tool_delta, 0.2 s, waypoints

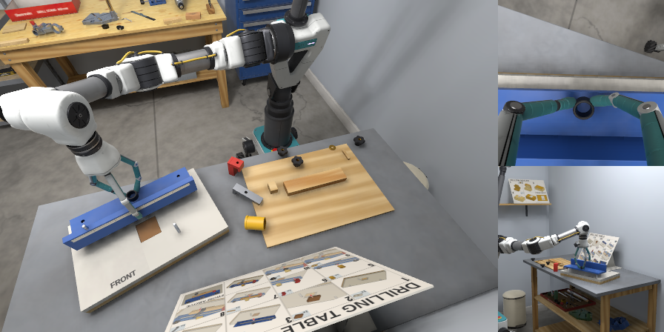R -343 564 335, 1 100 1, 100 -1 6, 59, tips 0 -14 199, 17 11 199, -63 38 200. Base. Camera 654, -2 79 61, 100 2 0

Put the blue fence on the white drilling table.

R501500505500499500485t500520493i462485482m539481498 B500500500
